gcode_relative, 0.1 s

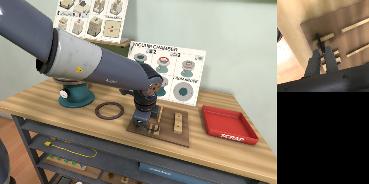R 366 -309 42, 30 -8 -95, 91 -26 31, 13. Base. Camera -45 -267 405, 88 -2 -48, 2 -100 8

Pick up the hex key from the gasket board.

G91 G1 X1.2 Y-0.3 Z-4.6
